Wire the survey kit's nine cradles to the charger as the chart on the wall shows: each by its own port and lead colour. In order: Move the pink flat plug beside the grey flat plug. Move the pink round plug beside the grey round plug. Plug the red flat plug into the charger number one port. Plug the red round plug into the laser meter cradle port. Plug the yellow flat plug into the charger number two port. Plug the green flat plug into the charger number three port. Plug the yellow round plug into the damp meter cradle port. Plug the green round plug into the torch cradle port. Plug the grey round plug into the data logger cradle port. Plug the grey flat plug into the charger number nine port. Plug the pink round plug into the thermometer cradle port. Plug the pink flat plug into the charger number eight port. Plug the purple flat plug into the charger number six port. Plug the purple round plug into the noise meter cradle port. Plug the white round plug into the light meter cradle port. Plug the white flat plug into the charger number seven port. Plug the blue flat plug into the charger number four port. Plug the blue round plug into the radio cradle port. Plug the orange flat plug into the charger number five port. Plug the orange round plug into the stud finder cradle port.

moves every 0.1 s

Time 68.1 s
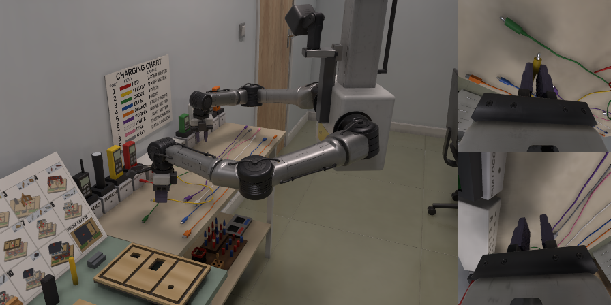C524 R470673676499600509599500514022e526639729 L441678556491600499490500599010e517636517

L508500477500496500500 B500500480
L509500476500496500500 B500500480
L510500474500496500500 B500500479
L510500474500496500500 B500500477
L510500474500495500500 B500500477
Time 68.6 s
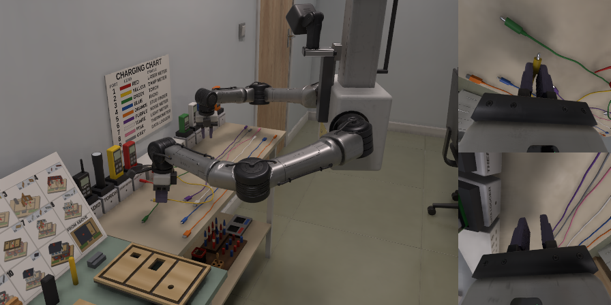C524 R476673687500600509600500506022e536639735 L442678556491600499490500600010e514636512

L510500473500495500500 B500500477
L510500472500495500500 B500500476
L510500471500495500500 B500500475
L510500471500495500500 B500500475
L511500471500495500500 B500500475
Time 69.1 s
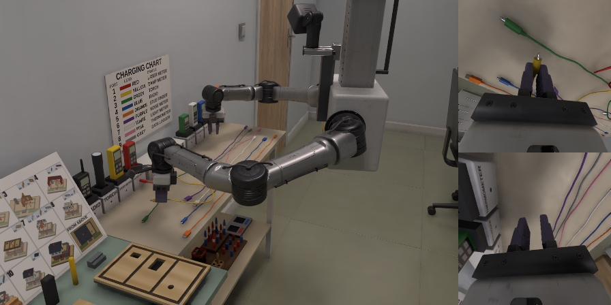C524 R483673699500600509600500497022e547639741 L441678556491600499490500599010e512637509

L511500471500495499500e515497477 B500500475
L511500471500495499500e514496478 B500500475
L510499471500495500500e516498477 B500500475
L511500471500495500500e516498477 B500500475
L511500471500495500500 B500500475
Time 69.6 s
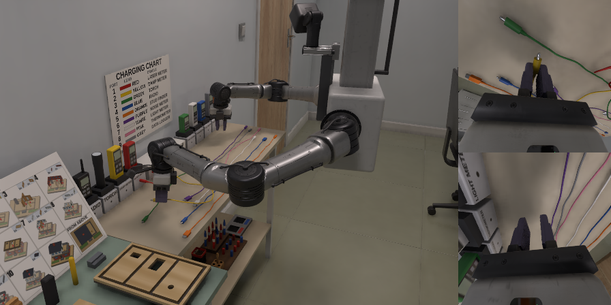C524 R491673711501600509599500487022e560639747 L442678556491600499490500599010e510636506

L510500471500495500500 B500500475
L510500472500495500500 B500500475
L511500472500496500500 B500500476
L511500472500496500500 B500500476
L510500472500495500500 B500500476
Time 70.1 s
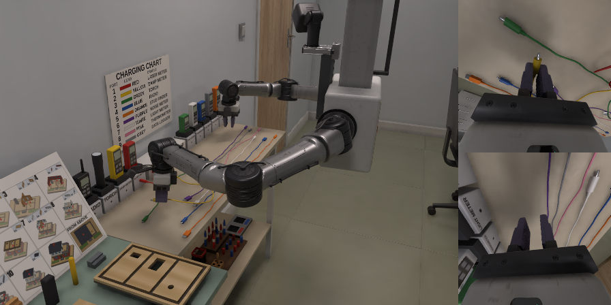C524 R501673721502600508598500478022e572639751 L441678556491600499490500600010e508635504

L509500474500495500500 B500500477
L509500475500496500500 B500500478
L509500475500496499500 B500500479
L509500475500496499500 B500500479
L508500476500496500500 B500500480
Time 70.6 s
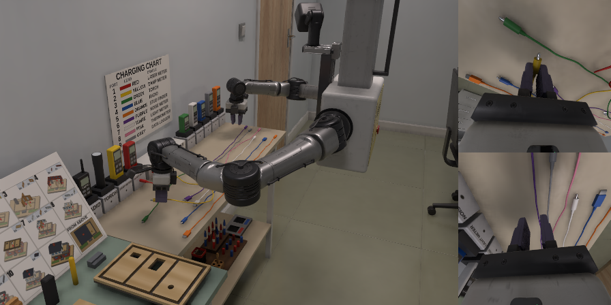C524 R510673730503600508596500471022e584639753 L441678556491600499490500600010e506633503

L508500478500496500500 B500500481
L508500479500496500500 B500500482
L507500480500497500500 B500500483
L507500481500497500500 B500500483
L506500482500497500500 B500500484
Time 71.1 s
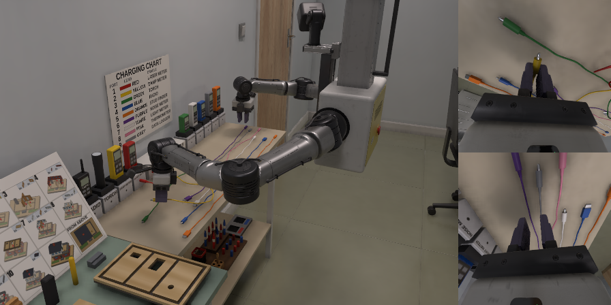C524 R518673736503600508593500464022e593639755 L441678556491600499490500600010e506631502

L506500484500497500500 B500500486
L505500485500497500500 B500500487
L505500487 B500500488
L504500488500498500500 B500500490
L504500489500498500500 B500500491
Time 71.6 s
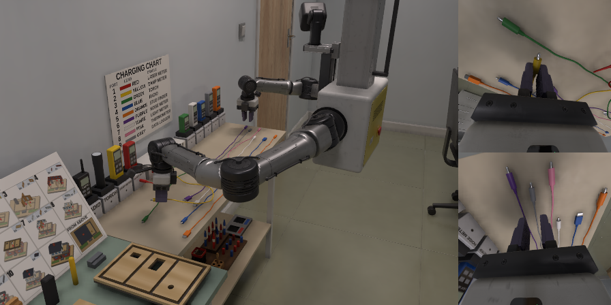C524 R524673740504600508592500460022e600639756 L441678557491600499490500600010e505630502

L503500490500498500500 B500500492
L502500492 B500500493
L502500495500499500500 B500500495
L502500496 B500500496
L501500497
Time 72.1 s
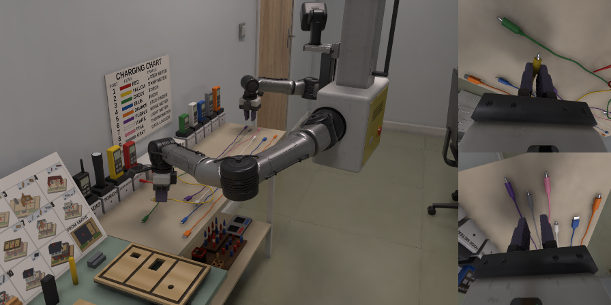C524 R526673742504600508591500458022e603639756 L441678557491600499491500600010e505629501

L500500498 B500500499
hold
hold
L496493503500504500500
L491484506500508500500
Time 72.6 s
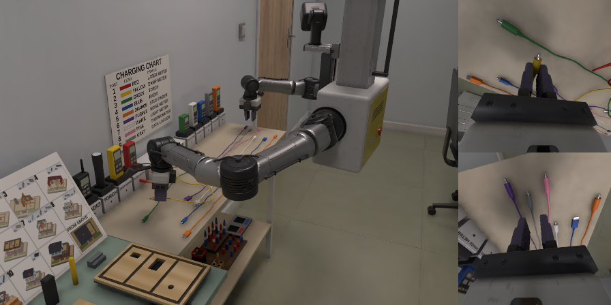C524 R527673742504600508591500458022e603639756 L440677557491600500495500600010e505629502

L483474512500515500500
L475471519500521500500
L469491528500524500500
L467516533500524500500
L468532532500519500500
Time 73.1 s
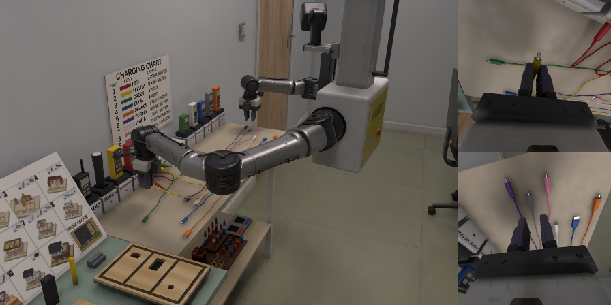C524 R526673742504600508591500458022e603639756 L426673570492600503533499594010e494632515

L471534527500513501500
L476527518499507501500
L483517510
L491508504
L497503500
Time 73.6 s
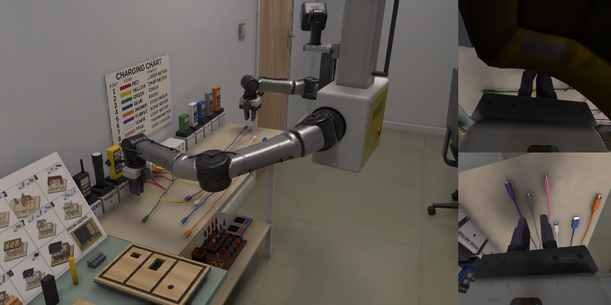C524 R526673742504600508591500458022e603639756 L416683577492600503541500591010e487637529

hold
hold
L497500502501500500500
L494500503
L492500504
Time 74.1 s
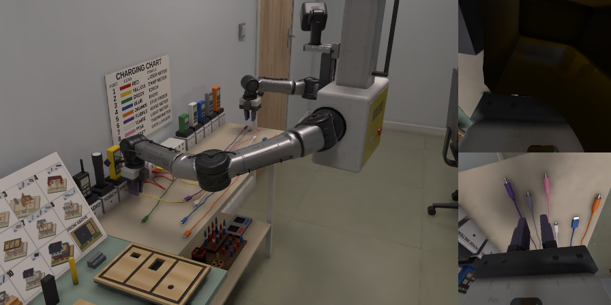C524 R526673742504600508591500458022e603639756 L415683578492600504541500591010e486637530

L491500504
L490499505501500501500
L488499506e497497509
L487498506501500502500
L488498506
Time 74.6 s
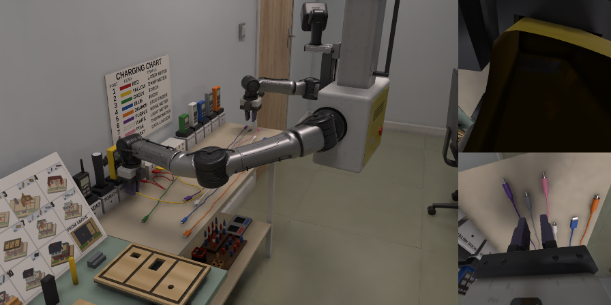C524 R527673741504600508591500458022e603639756 L412683579493600504541499591011e484637535

L490498505
hold
hold
L491498504
L495498503501500502500
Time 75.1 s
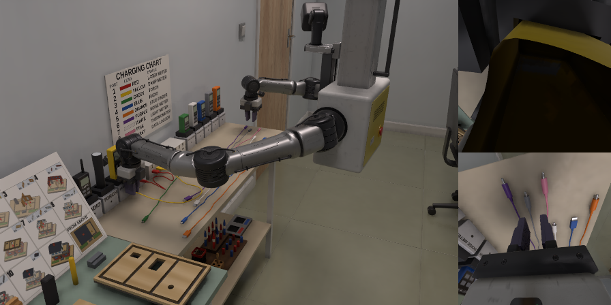C524 R527673741504600508591499458022e603639756 L412683579493600504541499591010e484637535

L498499501500500501500
L499499501
hold
hold
L499499502501500501513
hold
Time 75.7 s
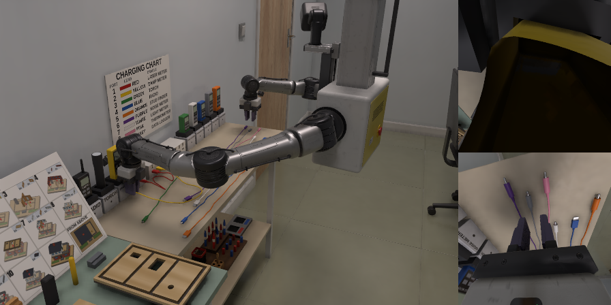C524 R527673742504600508591500458022e604639756 L412684579493600504541500591010e485637534

hold
hold
hold
hold
L501500499
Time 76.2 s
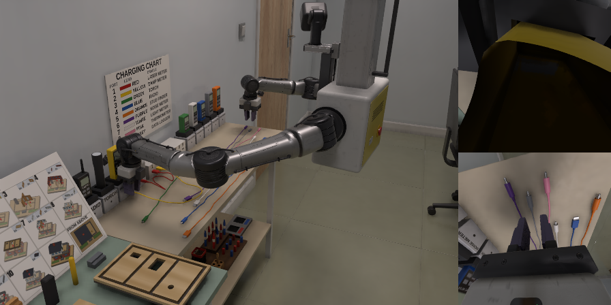C524 R526673742504600508591500458022e604639756 L412683580492600504541499591023e485637534

L504493498
L507485495500499500500
L511481490500494500500
L514483485500487499500
L513490483500477499500
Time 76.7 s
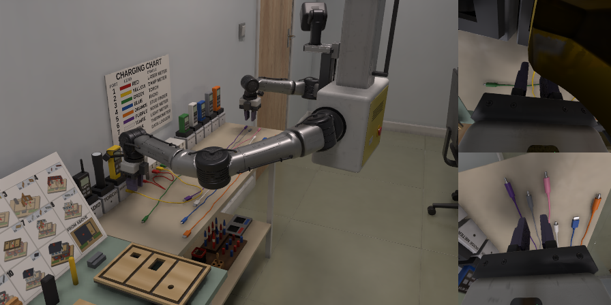C524 R526673742504600508591500458022e603639756 L416676576492600504532499595023e487634527

L510496484500470500500
L509500483500467500500
L510501481500466499500
L510501480500466499500e508494485
L510500480500467499500e509494485
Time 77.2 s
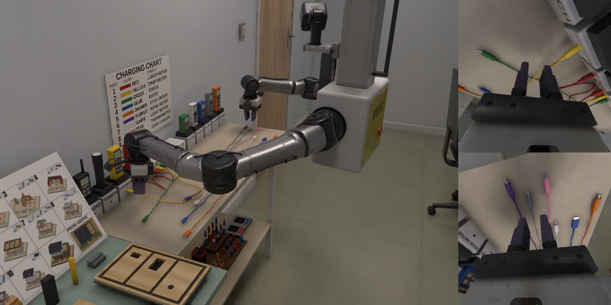C524 R526673742504600508591500458022e604639756 L422676566492600498473499596023e492633519

L510500480500467500500
L510501480500466500500
L511501481500466499500
L511500481500467499500
L510500482500469500500
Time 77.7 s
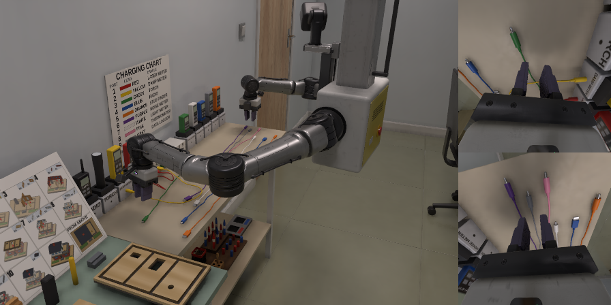C524 R526673742504600508591500458022e604639756 L427676555495600494422500562023e497632512

L509501483500471500500
L507501487500478499500
L504500492500486499500
L502500496499493500500
hold
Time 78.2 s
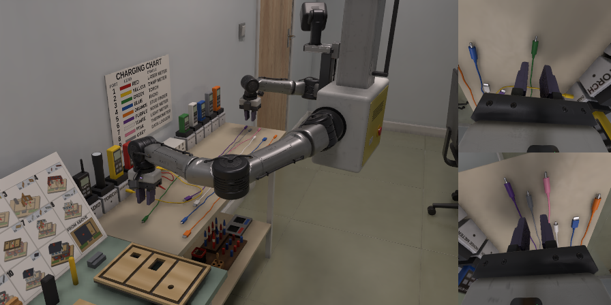C524 R526673742504600508591500458022e604639756 L430676549498600492405500532023e499631508

L500500500500500500500
hold
L500501500
L500507499500499500500
L500514497500498500500
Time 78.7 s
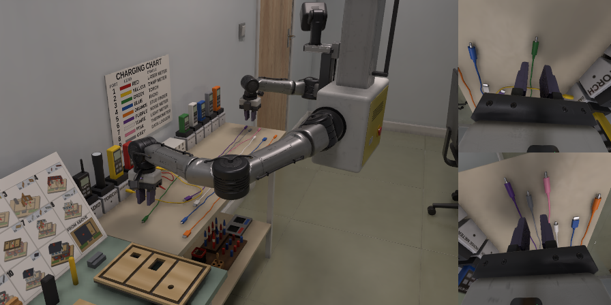C524 R526673742504600508591500458022e604639756 L430677549498600492405500531023e500631508

L499522496500498500500
L499527495500498501500
L500525497
L500517498500499500500
L499509499
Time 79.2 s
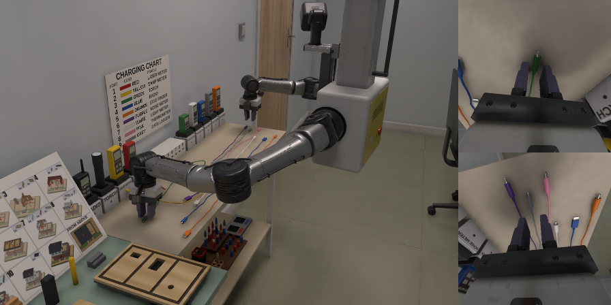C524 R526673742504600508591500458022e603639756 L430688547497600492404500528023e500634508

hold
L500500500
hold
L501500500500500500476
L500500500
hold
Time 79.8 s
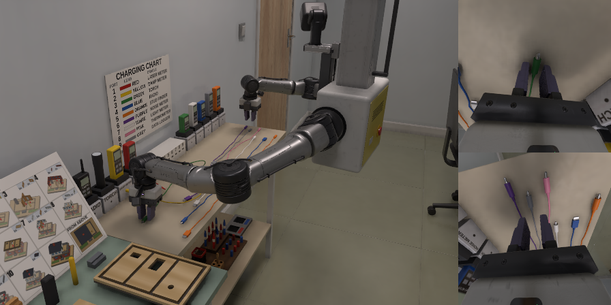C524 R526673742504600508591500458022e603639756 L430689547498600492404500528017e500635508

hold
hold
hold
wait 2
L499491501
L497482503500501500500
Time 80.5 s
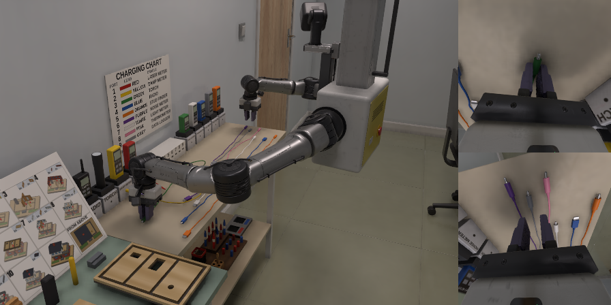C524 R526673742504600508591500458022e603639756 L430688547498600492404500528011e500634508

L493476505500506500500
L489475507500512500500
L488481507500521500500e493495508
L489490506499529500500e494495507
L489496505499532500500
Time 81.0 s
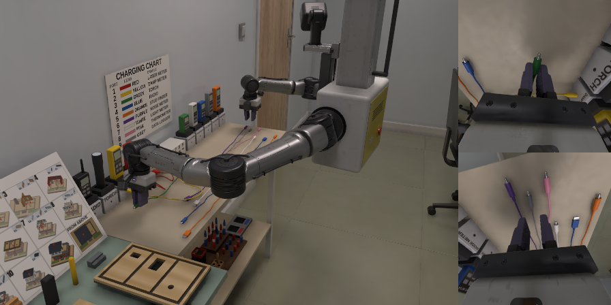C524 R526673742504600508591500458022e603639756 L425678550495600493417500555011e497632511

L489498505500533500500
L488498505500533500500
L488498505500533501500
L489499505500533501500
L490500504500533500500
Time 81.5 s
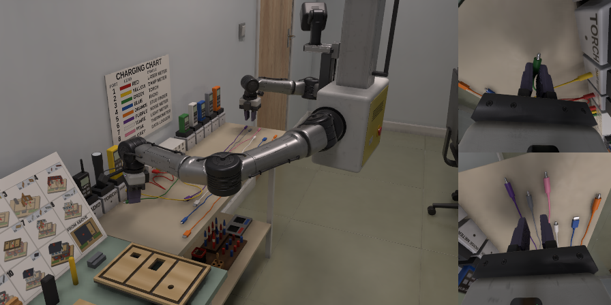C524 R526673742504600508591500458022e603639756 L419677553492600497464500593011e494633515

L491501503500533500500
L492502503500533500500
L493504504500533500500
L493505504500532500500
L490506504500526500500e494500510
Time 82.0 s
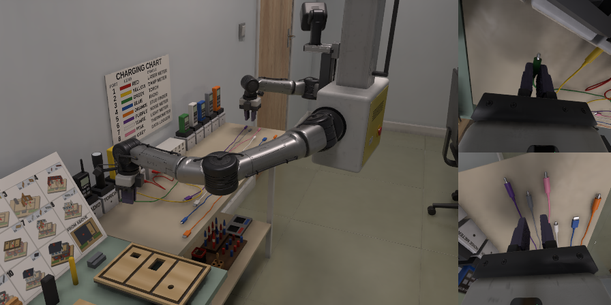C524 R526673742504600508591500458022e603639756 L415678555492600502518500598011e492634519

L487508506500519500500e492499514
L485510507499511501500e489503518
L485511506
L491507504
L497502501500500500500
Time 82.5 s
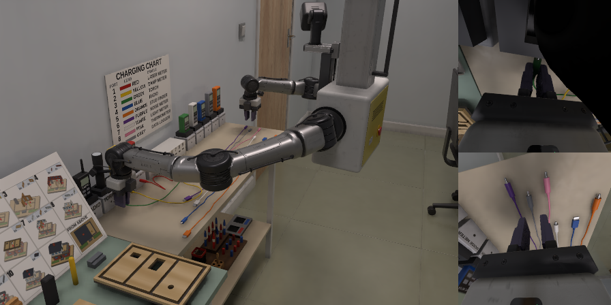C524 R526673742504600508591500458022e604639756 L408683558492600503541500591011e488635527

hold
hold
L497500502
L494501503501500500500
L492500504
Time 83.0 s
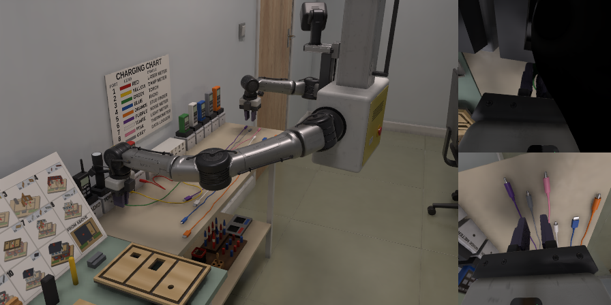C524 R526673742504600508591500458022e604639756 L407683558492600503541500591011e487635529

L492499503
L490498505
L488498506501500502500
L488498506
L488497505
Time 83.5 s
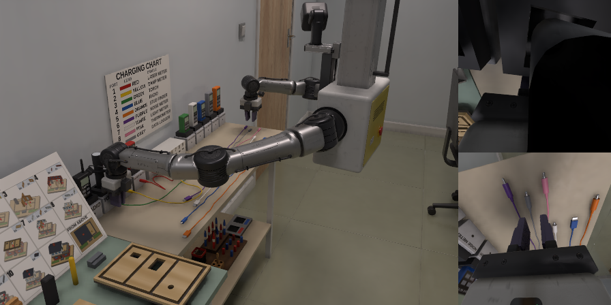C524 R527673741504600508591500458022e603639756 L403684560493600504541499591011e484635534

hold
hold
hold
L491498504
L494498503
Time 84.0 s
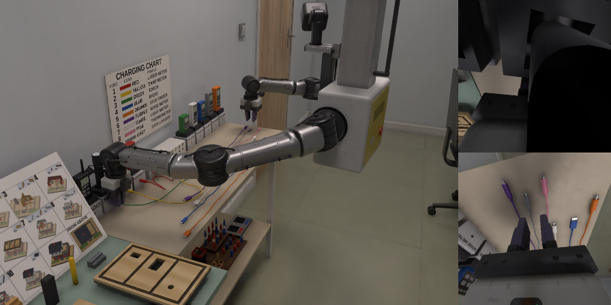C524 R527673741504600508591499458022e603639756 L403683560493600504541499591011e484635535

L497499502500500501500
L498499502
hold
hold
L499499501500500500500
hold
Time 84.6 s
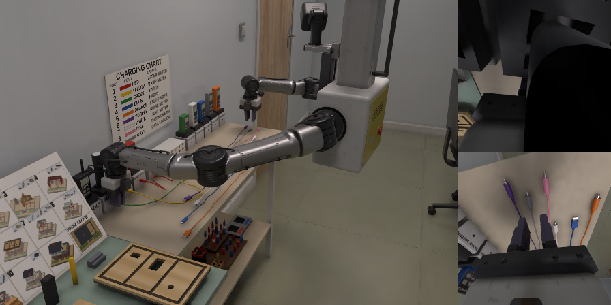C524 R527673742504600508591500458022e604639756 L403683560493600503541500591011e484636534

hold
hold
L499500500500500500500
hold
hold
hold
R499500500500500500503 L499500500500500500511
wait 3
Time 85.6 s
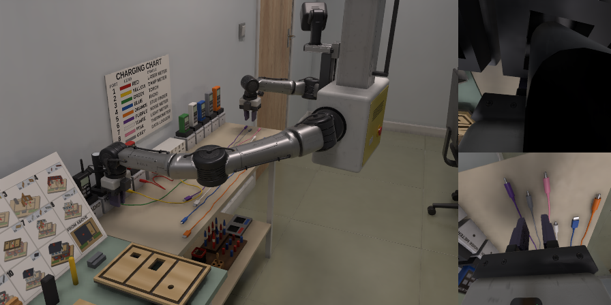C524 R526673742504600508591500458025e603639756 L403683560493600503541500591018e484636534

L500500500
hold
R501500500
L502495499501500501500
L505486498
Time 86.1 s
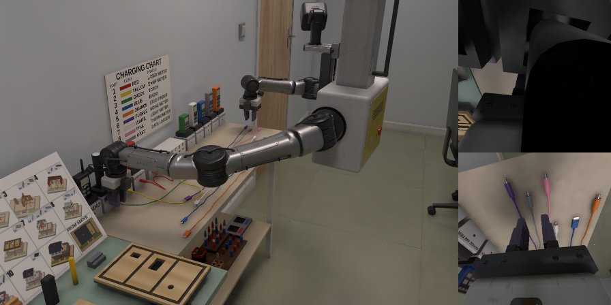C524 R526673742504600508591500458025e604639756 L404682560492600504541500591022e485635533

R499501500 L514481504501496501500
L524481516500491500500
R499501500 L532487530500485499500
R499501501 L537495543501480498500
R499501502 L540500550501478498500
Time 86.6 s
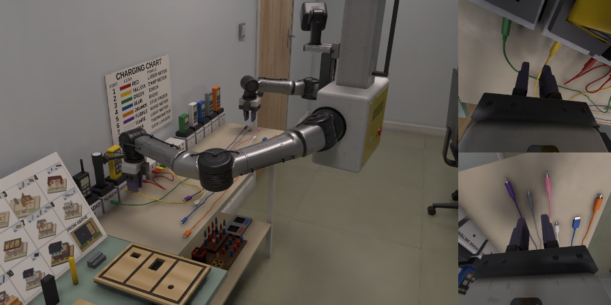C524 R526673742504600508591500458025e603639756 L419675573492600503518499598022e489634525

R499501502 L541501552501477498500e498503504
R499501501 L541501552501477498500e496502508
R498502500 L540500552501477497500e493504515
R498502501 L540500551501477497500e491506520
R498502501 L540501552501477498500e491506522
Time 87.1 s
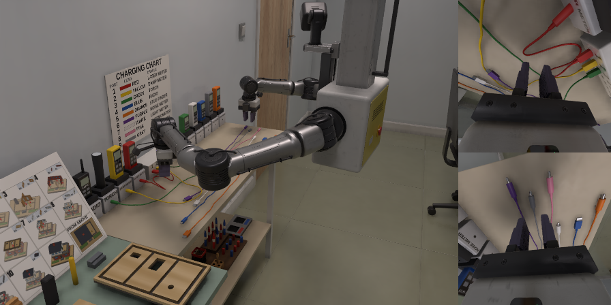C524 R525674743504600508591500458025e603639755 L441675600495600501476498597022e486636530

R499502501 L541501552500477498500
R499502501 L541500552500477498500
L540501551501477498500
R498501501 L540501551501477498500
R498501501500499500500 L540500551501477498500
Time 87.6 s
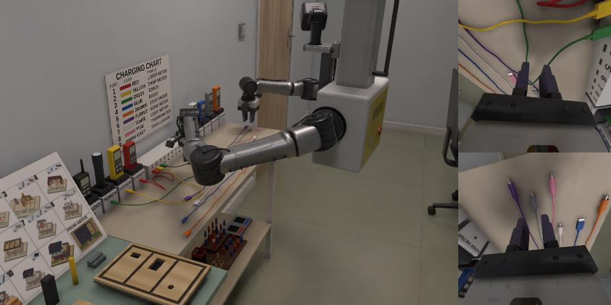C524 R524675743504600508591500458025e602639755 L463675628498600500437499578022e482641547

R499501501 L540500551501478498500e494508542
R500501500 L539500549500478498500e495505544
R500501500 L536500546500479499500
R499501500 L530500538501483499500
L521501527501488499500
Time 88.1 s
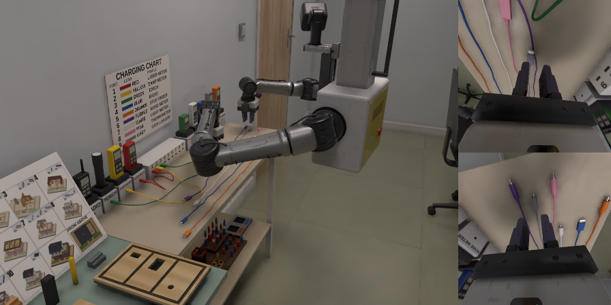C524 R524676743504600508591500459025e602640755 L481675651500600500414500551022e480645569

L511501514500493499500
L504500505
hold
hold
R500502500 L500501499501500501500
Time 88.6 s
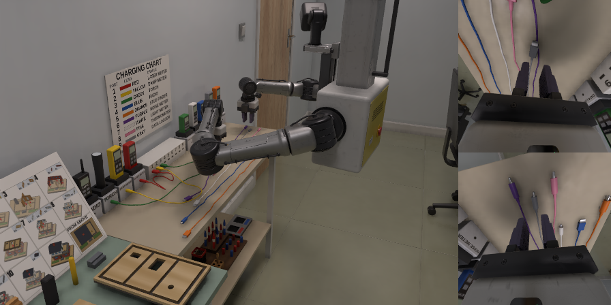C524 R524676743504600508591500459025e602640755 L483675653500600500412500547022e480646573

R501508501500501500500 L502506499503500505500
R501516500500502500500 L504513498505500510500
R502523500500502500500 L505520498506500513500
R503527500 L504525499506500514500
R502524501500501501500 L500524500504500509500
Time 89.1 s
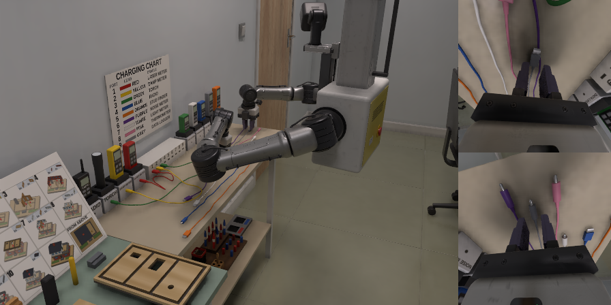C524 R525686743504600508590500457025e603644754 L485685653481598509414479546022e481650569

R501518502 L498519501
R500509501 L497511501
hold
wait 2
R500500500500500500475 L500500500500500500478
hold
